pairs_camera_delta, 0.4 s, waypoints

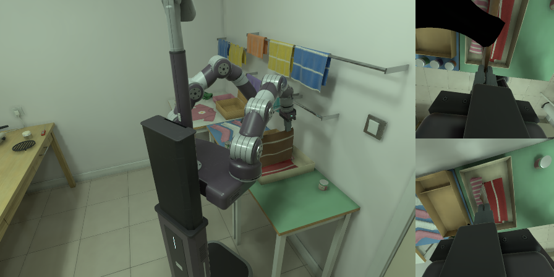R 459 -56 1386, 22 82 53, 24 48 -84, 2. L 292 -13 1356, 21 82 52, 25 47 -85, 7. Base. Camera 927, -6 -86 -50

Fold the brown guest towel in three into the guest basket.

R: position x=+7 y=+28 z=+0 rotation rx=+0.0 ry=-0.5 rz=+0.9 grip=+1 | L: position x=+7 y=+27 z=-1 rotation rx=+0.0 ry=-0.6 rz=+1.0 grip=-2 | base forward=+0 left=+0 turn_left=+0.0
